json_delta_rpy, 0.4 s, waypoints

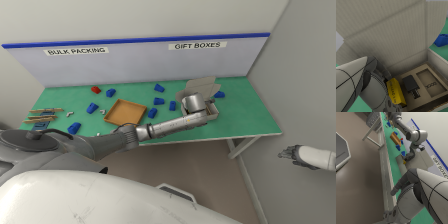R 463 -401 114, 27 -1 -96, 19 98 4, 25, tips 14 22 134, 16 80 135, 7 47 80, -11 43 71. L 626 56 48, 6 -19 -98, -79 -61 7, 40, tips 12 -11 134, 17 -86 135, 7 -48 68, -11 -47 60. Base. Head 20 54. Camera 123 23 700, 55 20 -81, 34 -94 0

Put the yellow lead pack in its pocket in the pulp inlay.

{"right": {"position": {"x": 0.0, "y": -0.1, "z": -0.1}, "thumb": {"thumb_x": 0.0, "thumb_y": 0.5, "thumb_z": 0.1}, "index": {"index_x": -0.1, "index_y": -0.4, "index_z": 0.0}, "middle": {"middle_x": 0.0, "middle_y": 0.1, "middle_z": 0.2}, "ring": {"ring_x": 0.0, "ring_y": 0.1, "ring_z": -0.3}}, "left": {"position": {"x": 1.1, "y": -0.2, "z": -3.4}, "rotation": {"roll": 5.9, "pitch": 1.5, "yaw": -0.4}, "grip": 0.24, "thumb": {"thumb_x": -2.0, "thumb_y": -12.0, "thumb_z": -1.0}, "index": {"index_x": 0.7, "index_y": 10.1, "index_z": -0.9}, "middle": {"middle_x": 0.0, "middle_y": 0.8, "middle_z": 0.5}, "ring": {"ring_x": -0.4, "ring_y": 0.6, "ring_z": 0.1}}, "base": {"forward": 0.0, "left": 0.2, "turn_left": 0.0}, "head": {"pan": -0.1, "tilt": 0.0}}
